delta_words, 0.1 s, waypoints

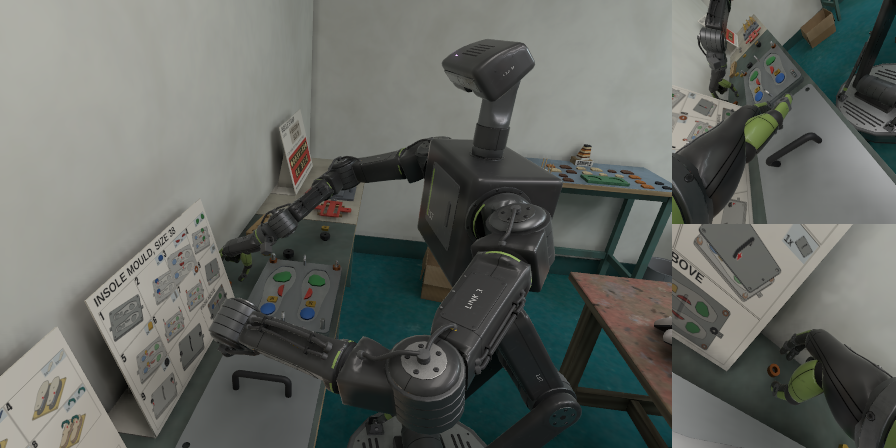R -259 662 1002, -21 98 3, -98 -21 5, 47, tips 15 23 124, 23 86 126, 6 83 126, -10 40 66, -21 39 60. L -102 617 609, 0 100 1, -12 1 -99, 0, tips 65 -95 79, 23 -80 105, 5 -84 111, -13 -78 106, -31 -68 91. Base. Camera 699, 2 44 90, 100 -5 0

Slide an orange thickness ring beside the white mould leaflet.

R left 15 away 3 tipnear 1 ccw 3 tipright 11 close 11t500499500i500485500m500490500r501500500l501500500 L right 0 tipaway 0t501499500i500501500m500499499r500500500l500500500 B500500500
